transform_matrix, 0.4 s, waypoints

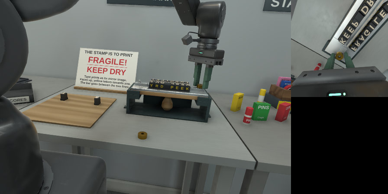R 550 -348 113, 0 0 -100, 79 61 0, 30. Base. Camera -85 -207 251, 95 8 -31, 10 -99 6
matrix: -0.612 0.791 0.002 0.550 0.791 0.612 0.001 -0.348 0.000 0.002 -1.000 0.113; gripper: 0.030
base: 0.000 0.000 0.000

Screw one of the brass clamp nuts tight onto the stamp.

matrix: -0.702 0.712 -0.002 0.550 0.712 0.702 0.003 -0.348 0.003 0.001 -1.000 0.113; gripper: 0.014
